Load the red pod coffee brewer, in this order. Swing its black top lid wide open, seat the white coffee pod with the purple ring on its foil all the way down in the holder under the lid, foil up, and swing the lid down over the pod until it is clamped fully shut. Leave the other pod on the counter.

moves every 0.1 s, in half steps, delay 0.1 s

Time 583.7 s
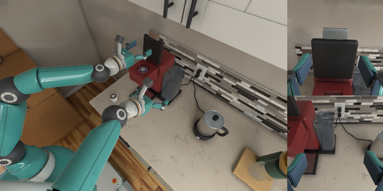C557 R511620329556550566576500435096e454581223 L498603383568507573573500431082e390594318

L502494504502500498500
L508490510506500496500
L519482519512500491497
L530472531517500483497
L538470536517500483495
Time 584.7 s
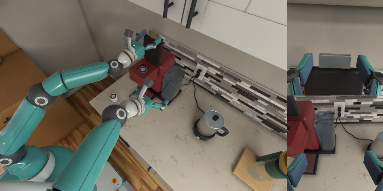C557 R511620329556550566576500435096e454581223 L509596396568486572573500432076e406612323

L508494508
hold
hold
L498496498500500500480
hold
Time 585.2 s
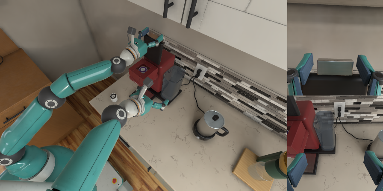C557 R511619329556550566576500435096e454581223 L511596398568486572573500431076e408614323

hold
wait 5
L498496498
hold
hold
L487496489502500498500
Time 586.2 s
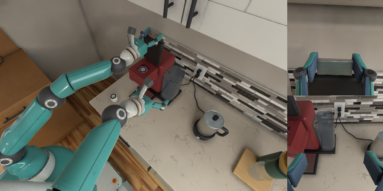C557 R512620329556550566576500435096e454581223 L511596398568486572573500431059e408614323

L477498477504500496500
L460502462506498494500
L449508448508498492500
L443522443510500492500
L443532441512500491500
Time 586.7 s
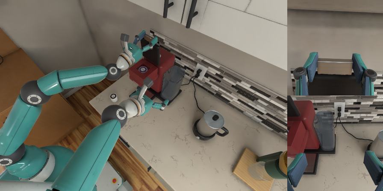C557 R511619329556550566576500435096e454581223 L502597388567477571573500432060e395600321

L445546445510500492500
L451554448510500492500
L458564456510500492500
L464572462510500492500
L473576471510500492500
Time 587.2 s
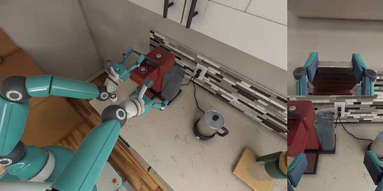C557 R511619329556550566576500435096e454581223 L489608374564463567573500431060e390596321

L479574479508500492500
L487564487506498494500
L494548492506498496500
L498534498504500498500
L500524500502500498500
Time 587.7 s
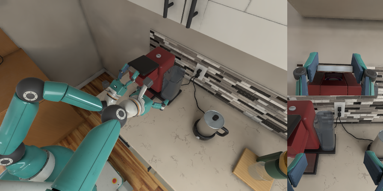C557 R511619329556550566576500435096e454581223 L483626368560452564573500431060e397604325

L502518500
L502512502500498500500
L502510502
L502510502
L502510502500500500500
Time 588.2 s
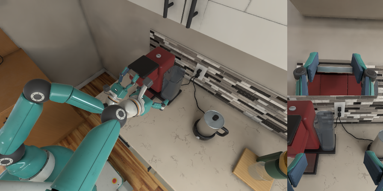C557 R511619329556550566576500435096e454581223 L483630368559450563573500431059e399607326

L502508502
L502508502
hold
hold
L500498500500500500500
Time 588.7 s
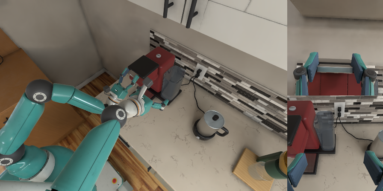C557 R511619329556550566576500435096e454581223 L483631368559449563573500431059e400608327

hold
hold
hold
L500498500500500500512
hold
hold
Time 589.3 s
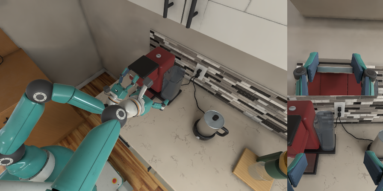C557 R511619329556550566576500435096e454581223 L483631368559449563573500431059e400608327

hold
hold
hold
L498498498498500502524
L494500492496500506500
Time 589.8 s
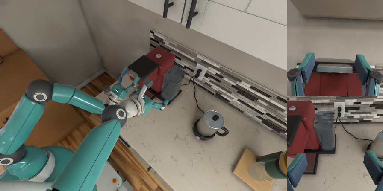C557 R511619329556550566576500435096e454581223 L483632368559449563573500431073e400608326

L483500481492498508500
L466490466487498513500
L456482454481500519500
L447478447479500521500
L449482448479500519500
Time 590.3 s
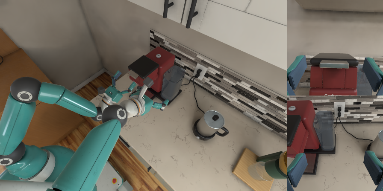C557 R512620329556550566576500435096e454581223 L477631361564462567573500432095e393598321

L462488462483500515500
L477492477491500510500
L490494491
hold
hold
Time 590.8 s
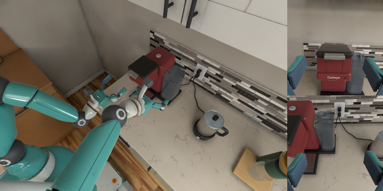C557 R511619329556550566576500435096e454581223 L468628352567479571573500431095e380587314

L500498498
L500498498
hold
hold
hold
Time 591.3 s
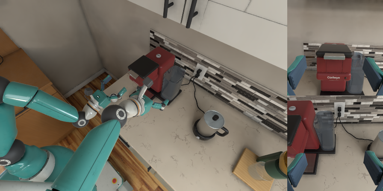C557 R511619329556550566576500435096e454581223 L468628352567479571573500431095e381587314

hold
hold
hold
hold
hold
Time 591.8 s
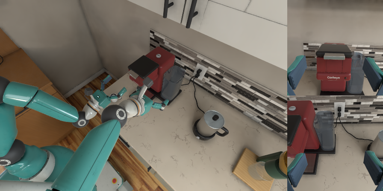C557 R511619329556550566576500435096e454581223 L468628352567479571573500431095e381587314

done
